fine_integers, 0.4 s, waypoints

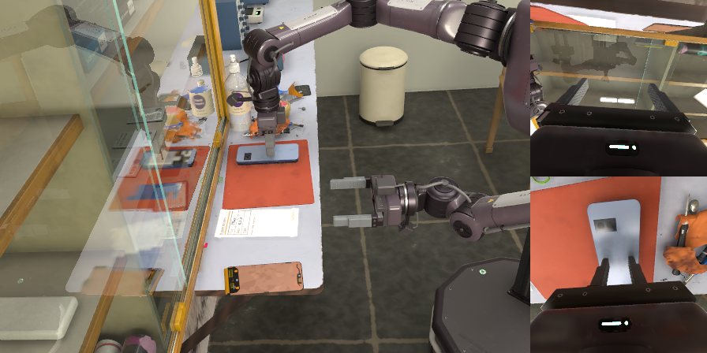R 391 -606 783, 0 -1 -100, -69 -72 1, 35. L 513 -253 858, 72 -70 0, 70 72 0, 110. Camera 1150 344 1555, -50 -65 -58, -75 66 -9
39082,-60648,78258,29075,-11723,49,3452,51268,-25305,85782,6022,14899,-6008,11000

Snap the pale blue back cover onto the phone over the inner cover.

39856,-61413,77534,29067,-11724,65,3452,51285,-25318,85766,6014,14882,-6005,11000
